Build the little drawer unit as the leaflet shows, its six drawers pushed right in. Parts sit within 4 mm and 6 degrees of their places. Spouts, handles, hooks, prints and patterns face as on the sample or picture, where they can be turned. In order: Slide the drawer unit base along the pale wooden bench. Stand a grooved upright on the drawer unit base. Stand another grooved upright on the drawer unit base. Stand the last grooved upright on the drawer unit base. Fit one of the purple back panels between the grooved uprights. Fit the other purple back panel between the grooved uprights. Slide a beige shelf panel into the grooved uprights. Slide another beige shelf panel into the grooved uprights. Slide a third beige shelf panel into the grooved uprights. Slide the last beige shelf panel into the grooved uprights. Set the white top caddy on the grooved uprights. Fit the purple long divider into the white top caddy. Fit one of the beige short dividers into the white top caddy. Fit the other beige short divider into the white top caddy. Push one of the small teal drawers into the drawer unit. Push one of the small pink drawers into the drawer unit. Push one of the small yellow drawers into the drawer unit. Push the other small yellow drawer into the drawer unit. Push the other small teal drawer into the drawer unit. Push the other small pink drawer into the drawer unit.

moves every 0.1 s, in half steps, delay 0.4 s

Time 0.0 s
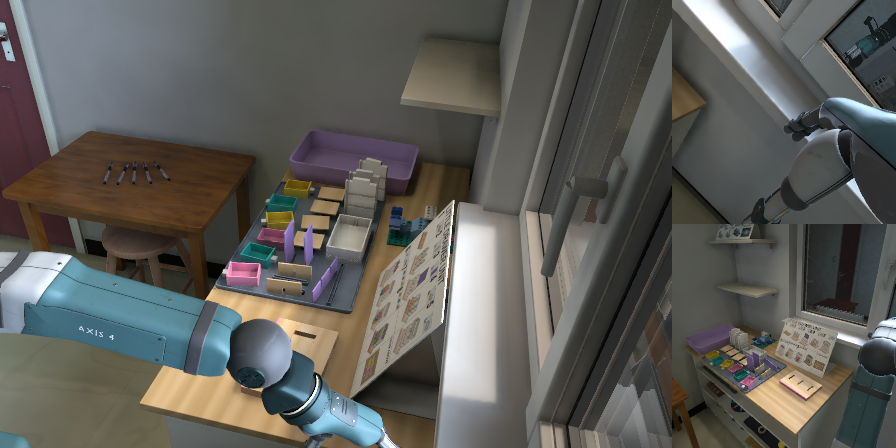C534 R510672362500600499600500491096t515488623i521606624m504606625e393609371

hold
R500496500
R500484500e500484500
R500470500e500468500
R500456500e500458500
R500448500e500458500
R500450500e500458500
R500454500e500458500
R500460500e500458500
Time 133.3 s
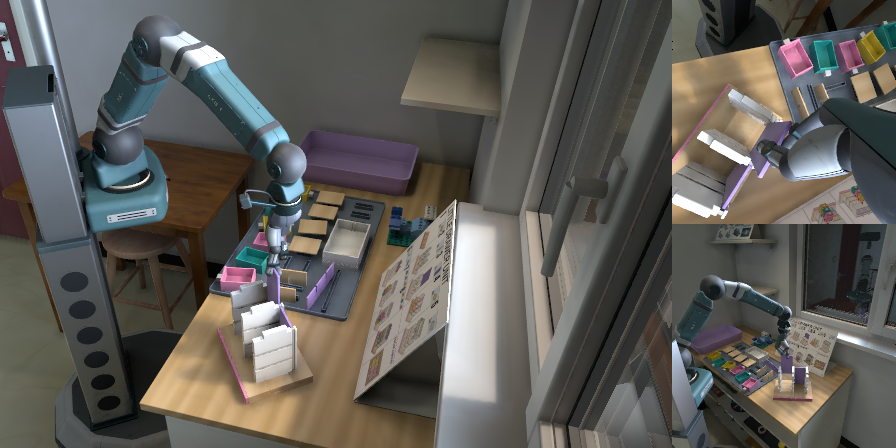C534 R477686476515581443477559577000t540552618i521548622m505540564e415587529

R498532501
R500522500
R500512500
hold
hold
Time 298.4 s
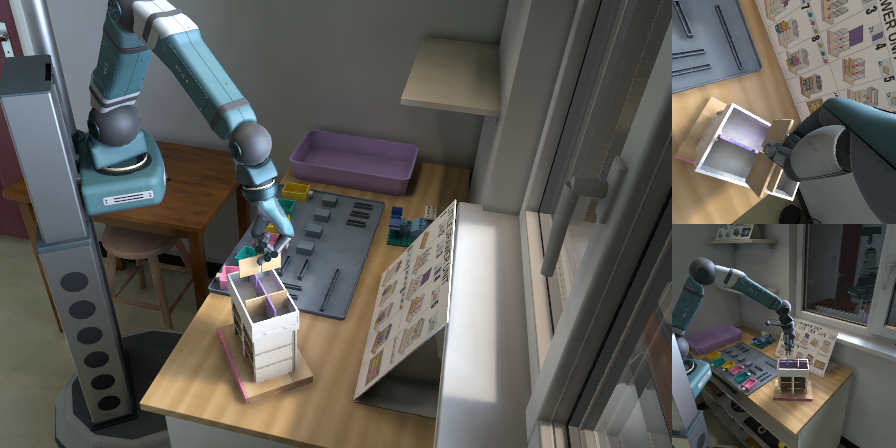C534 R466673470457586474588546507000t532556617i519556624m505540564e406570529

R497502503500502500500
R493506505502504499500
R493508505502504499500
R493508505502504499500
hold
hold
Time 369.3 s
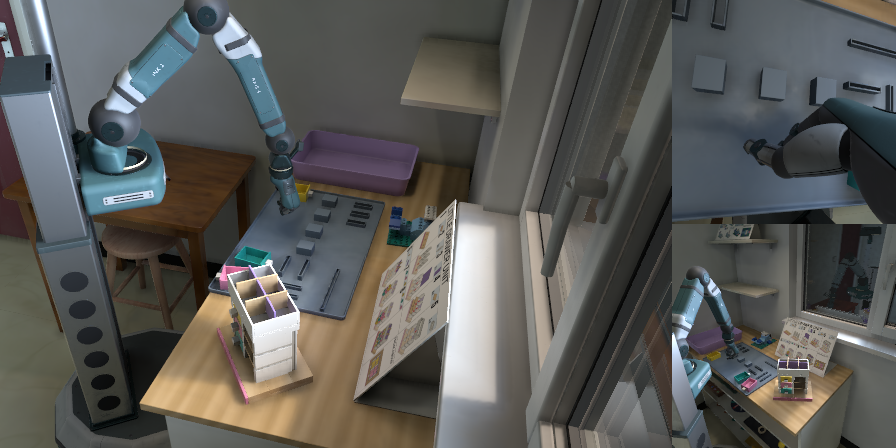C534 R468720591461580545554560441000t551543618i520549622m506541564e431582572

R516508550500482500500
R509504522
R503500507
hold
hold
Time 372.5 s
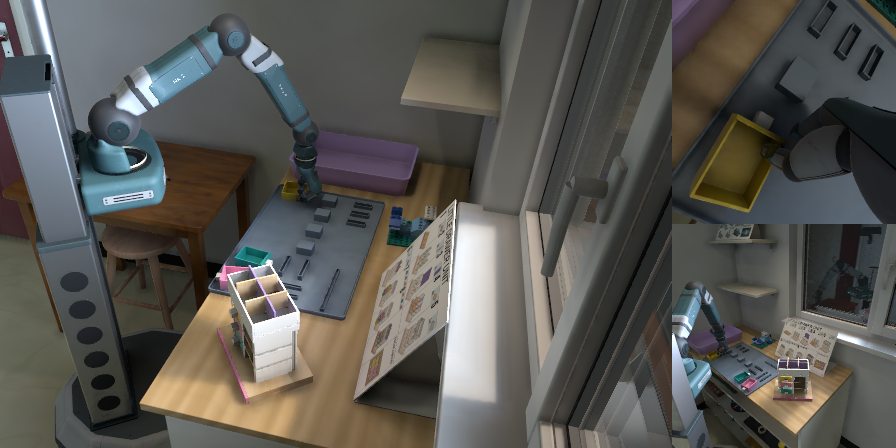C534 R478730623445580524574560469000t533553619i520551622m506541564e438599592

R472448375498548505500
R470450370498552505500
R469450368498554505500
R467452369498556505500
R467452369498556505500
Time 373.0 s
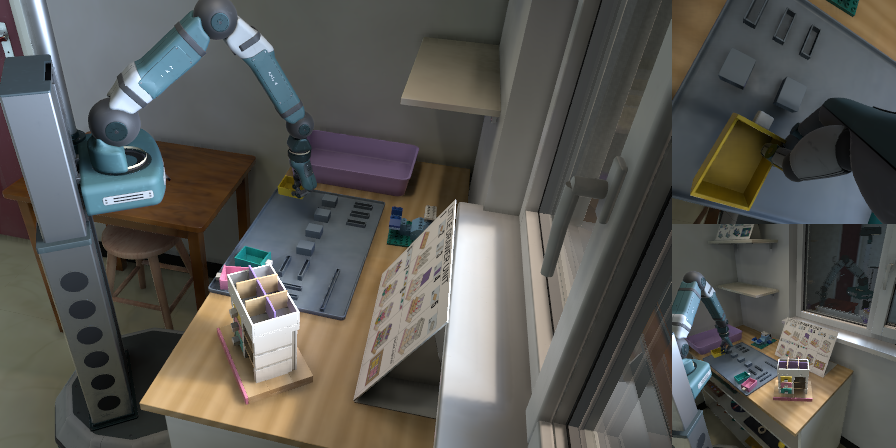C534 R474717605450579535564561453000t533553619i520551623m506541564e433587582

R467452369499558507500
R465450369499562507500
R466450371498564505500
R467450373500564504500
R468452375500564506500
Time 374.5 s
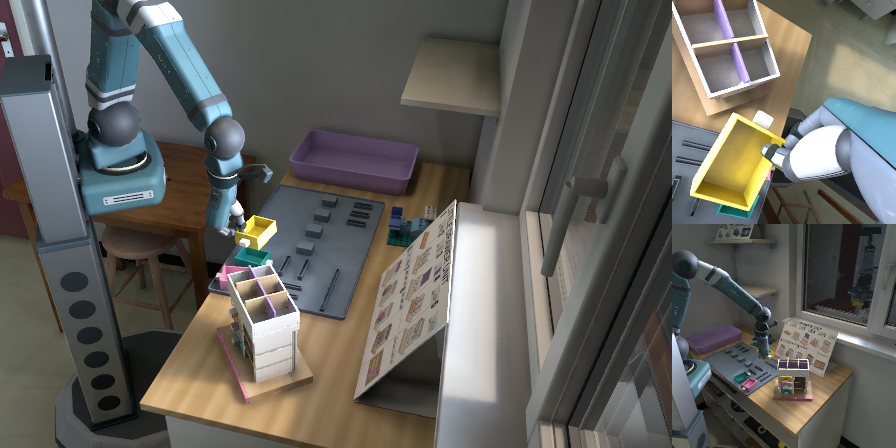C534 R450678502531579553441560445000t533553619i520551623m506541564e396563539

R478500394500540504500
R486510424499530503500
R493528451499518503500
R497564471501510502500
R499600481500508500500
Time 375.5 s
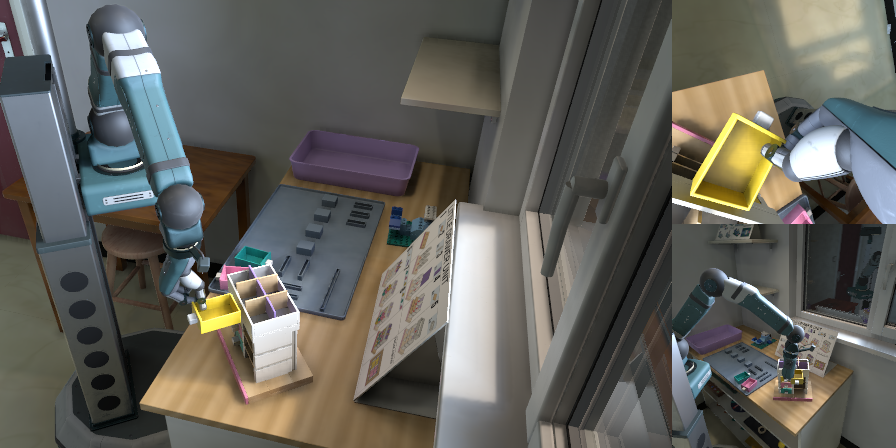C534 R441692457550582529417554490000t533553619i520551623m506541564e401578511

R506566500
R518534506500496500500
R526512511500494500500
R519500509
R506498504
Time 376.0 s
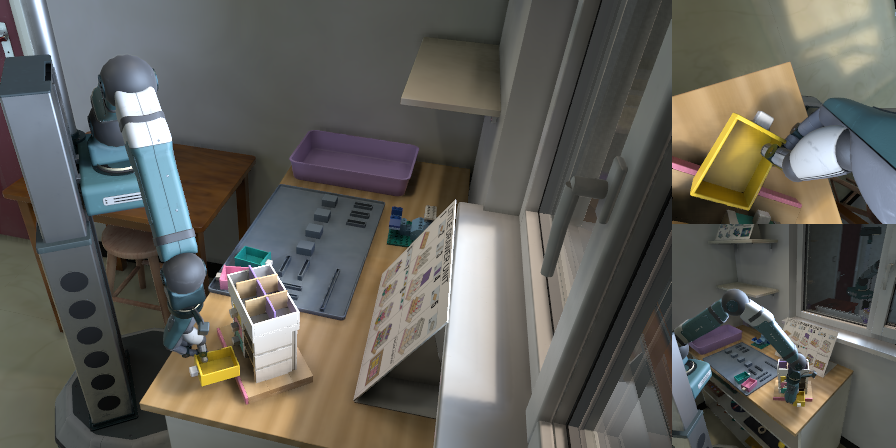C534 R440722453551582527416554494000t533553619i520551623m506541564e408595496

hold
hold
R504498500
R509496501498502501500
R509496501
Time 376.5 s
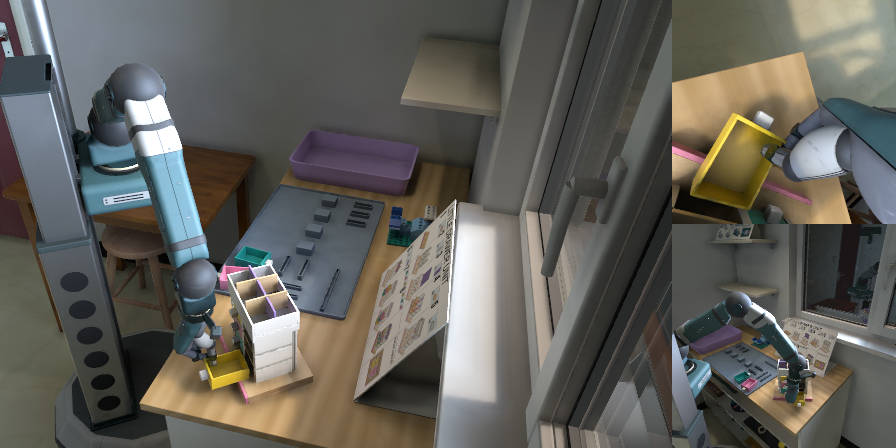C534 R444725455550582528416554491000t533553619i520551623m506541564e411599496

R508496499500502500500
hold
R500498500500502500500
hold
hold
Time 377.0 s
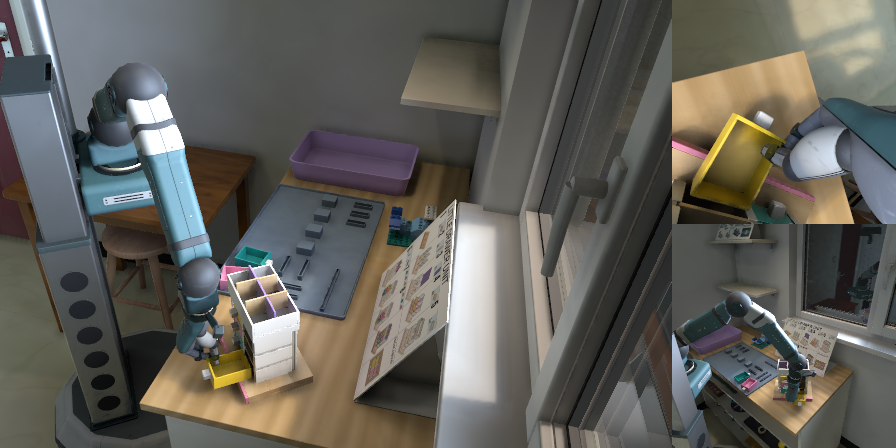C534 R446724455550582527416554492000t533553619i520551623m506541564e412598496

R505500502
R508500503501500502500
R510500504
R510500504
hold
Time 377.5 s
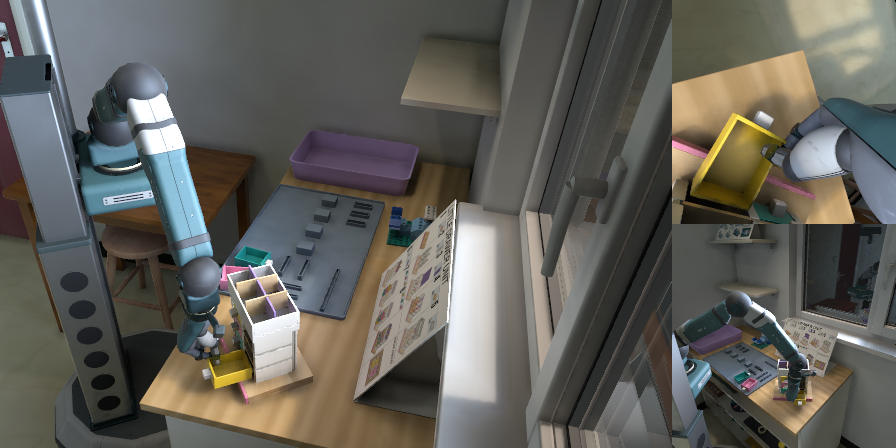C534 R446724455550582527416553493000t533553619i520551623m506541564e412598496

hold
hold
R506500504t494501500i500499499
R514502507
R520502511
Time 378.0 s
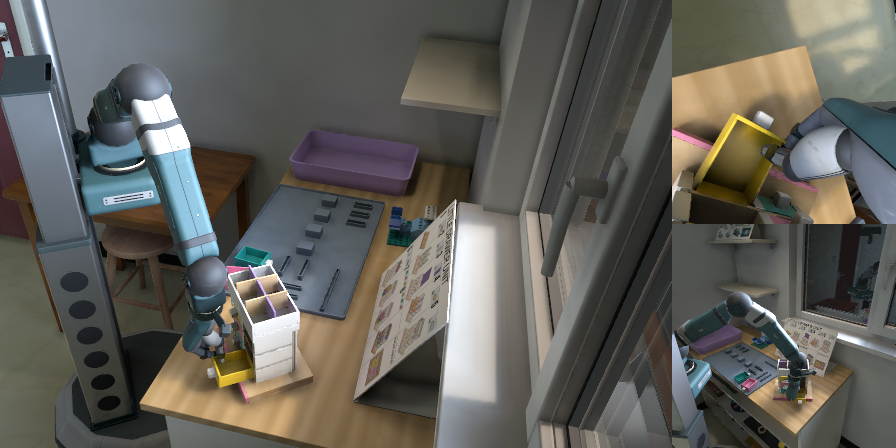C534 R448724456549583527415553493000t533553619i520551623m506541564e413599497

R520502511
R517502510500500500500
R515502509t495500501
R509502505500500500500
hold
hold
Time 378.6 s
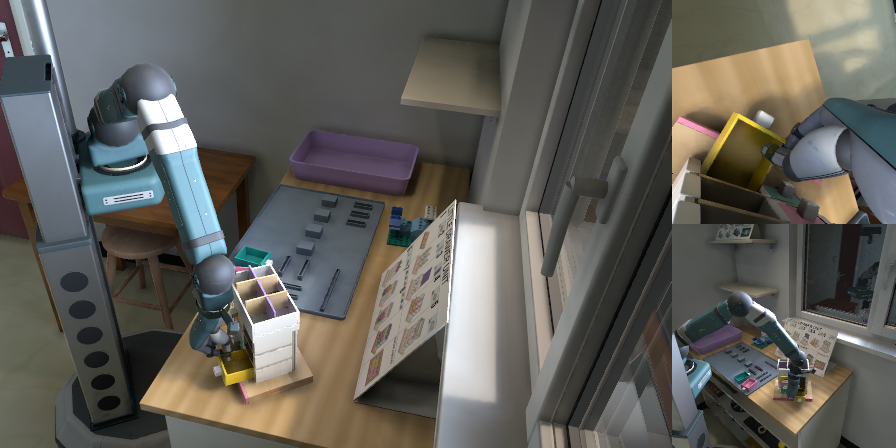C534 R452725458549583527415552493000t534553619i519552622m506541564e416599498

hold
Rt504493503i500499500
Rt503489504i500499500
Rt504489504i500501500
Rt504495501
Rt505503498i500501500
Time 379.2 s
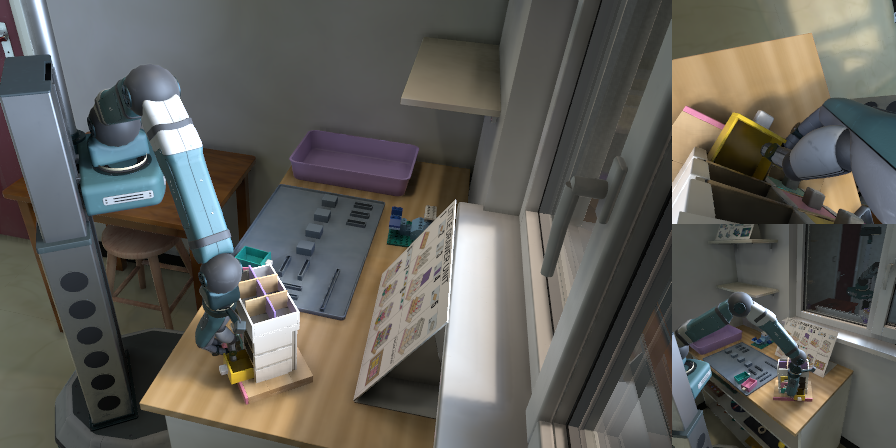C534 R454725459549583527415552493000t534553619i519552622m506541564e417600499

Rt503503498
Rt501501499i500499500
hold
Rt500498500
hold
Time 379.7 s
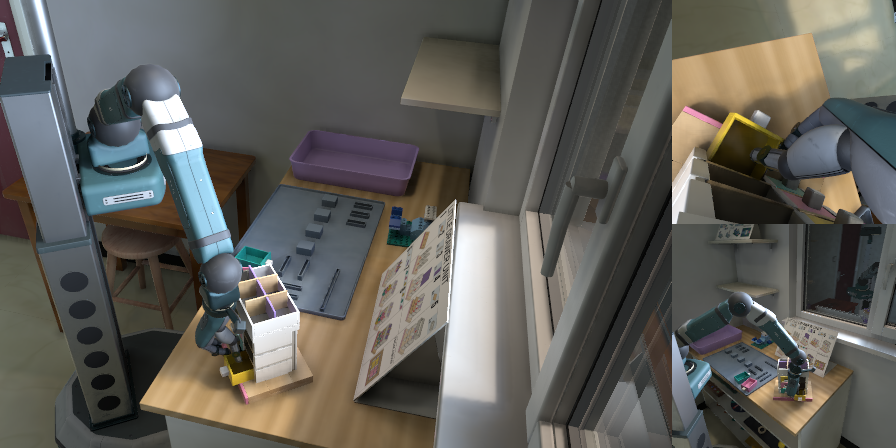C534 R454725459549583527415552493000t541544622i519552622m506541564e417600499

hold
R498500505
R497498508
R498490505
R499480503
R500466500
R499458498
R495466493497498497500
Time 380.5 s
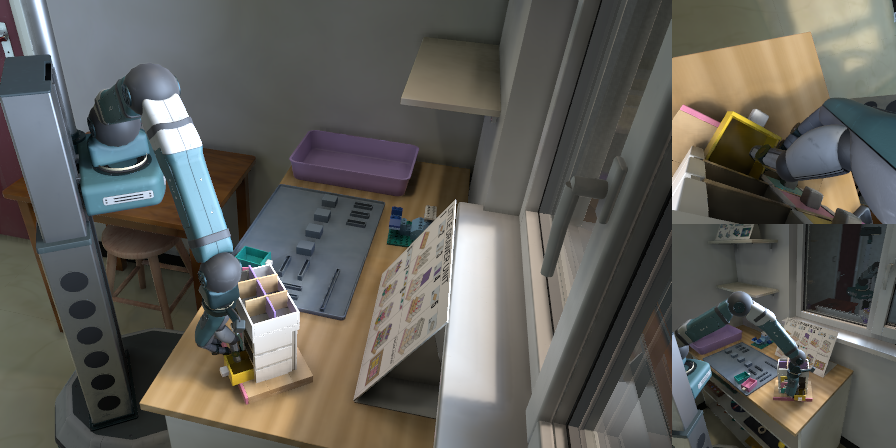C534 R453725460549583527415552493000t542544621i519551622m506541564e417599499

R487482484493496494500
R474496463486492486500
R463504446477488481500
R459508443473486481500
R462512449474488485500
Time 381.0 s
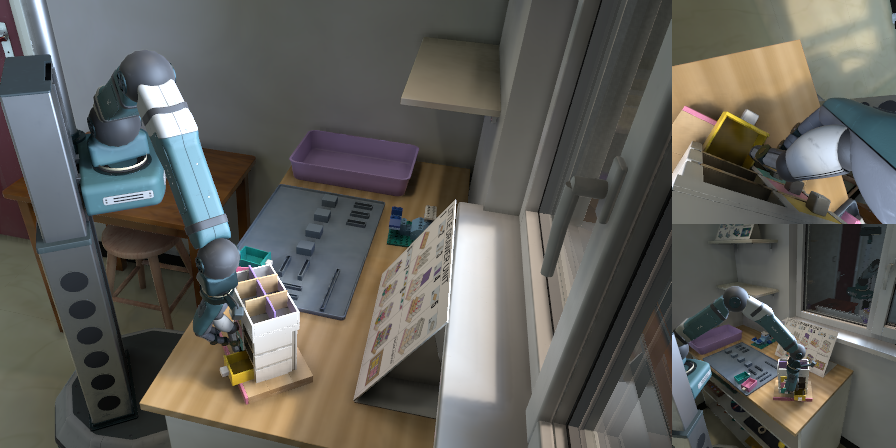C534 R453717460549583526415553492000t542544621i519551622m506541564e414594502

R478528468483492490500
R493542488491496495500
R502544499497498499500
R503536501
R501520502
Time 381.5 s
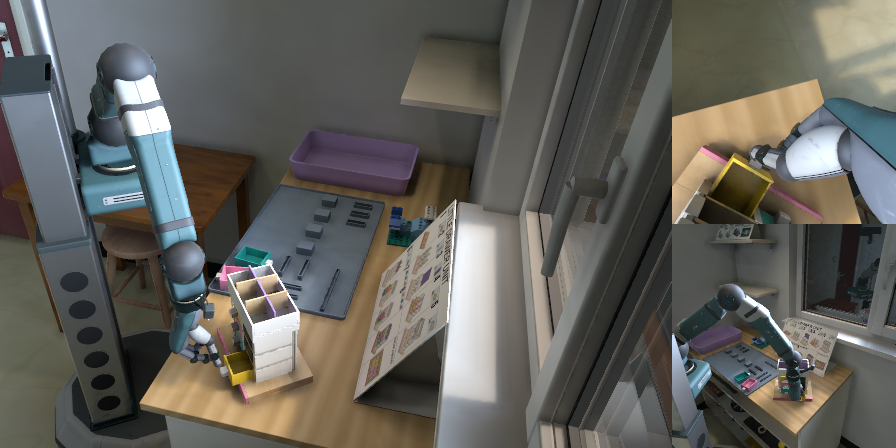C534 R444718447559579516425561473000t542544621i519551622m506541564e406591499

hold
R500500500
hold
R502500499t504499499
R510500504
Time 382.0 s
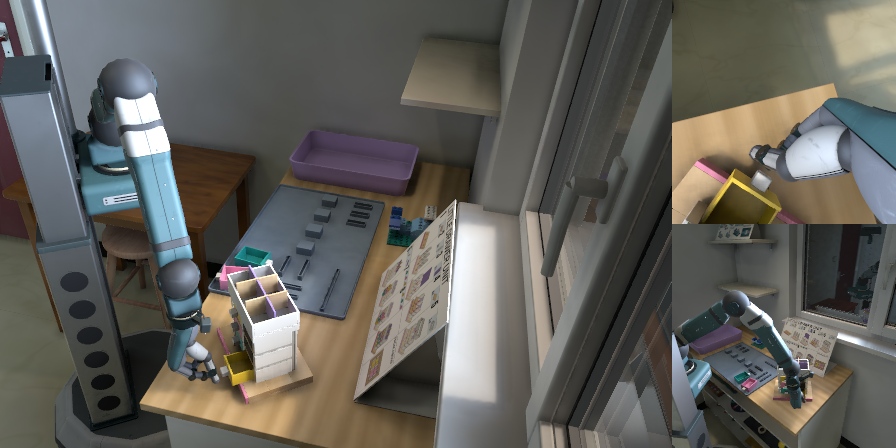C534 R444727445560579515427561469000t542544621i519551622m506541564e408597495

R520500511
R528498516t503500499
R533498517499502498500t503500499
R537500517t503500499
R535500518t503500499
R530500514t503500499
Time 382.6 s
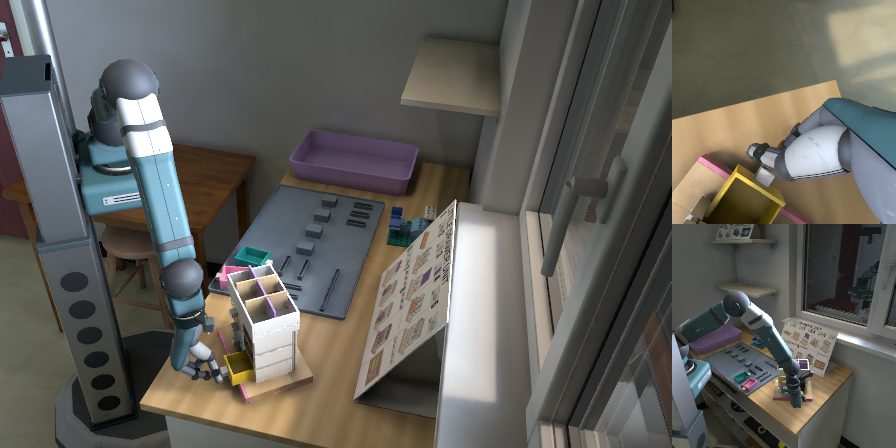C534 R446727446560579515427561469000t545543620i519551622m506541564e409597496

R521500509
R514500507500498500500
R509500505
hold
R501500502
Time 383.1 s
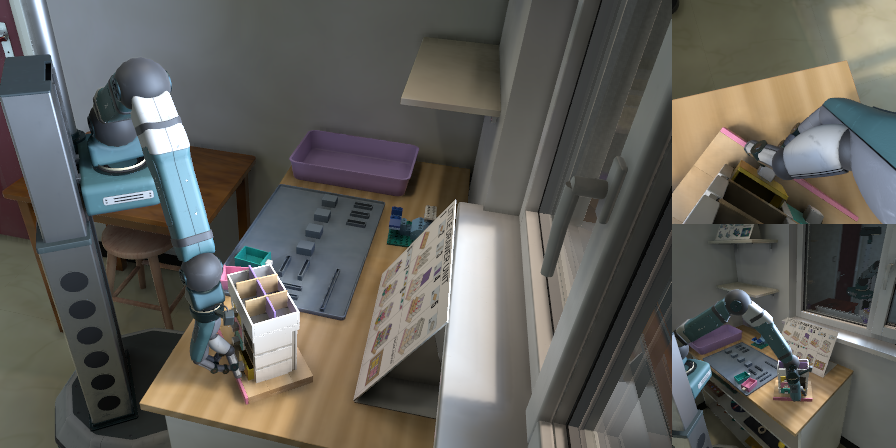C534 R455727450561578514428562469000t550543619i519551622m506541564e414597498

R501500502
hold
R499500498
R487498495500502500500
R473494492500506500500
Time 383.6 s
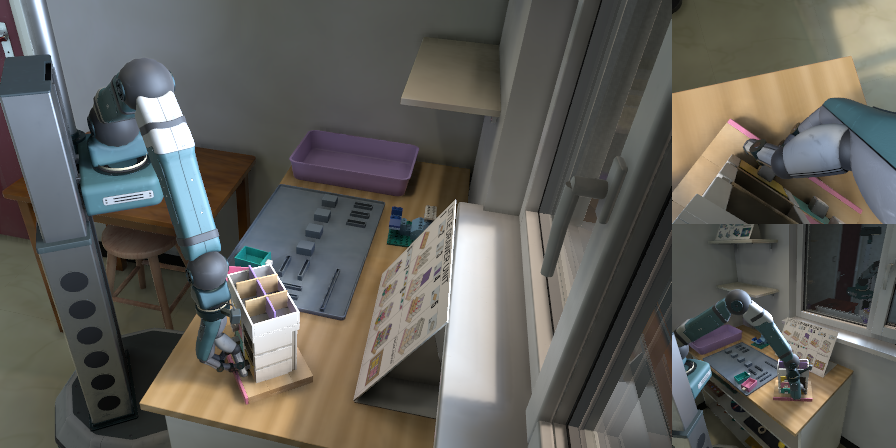C534 R457727451561578514428562469000t551543618i519551622m506541564e415597499

R453484506500508500500
R440474523500508500500
R447474528500506500500
R464482523500504500500
R482492514
hold
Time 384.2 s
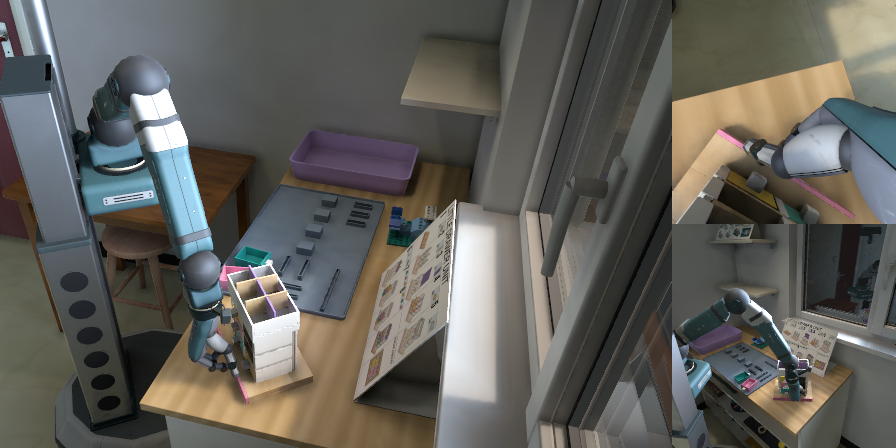C534 R452726451561578512427562471000t551543618i519551622m506541564e412595499

hold
hold
R496498512501494502500
R491498530501486502500
R482496555499474503500
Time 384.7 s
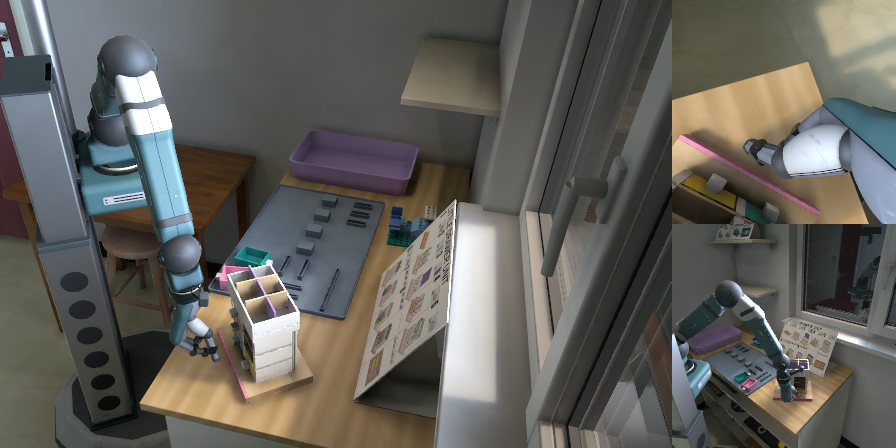C534 R443722456562578510426562473000t551543618i519551622m506541564e407588502

R472494579499462503500
R470492599500450504500
R471494607502442506500
R478496593502446506500
R488498574502454504500
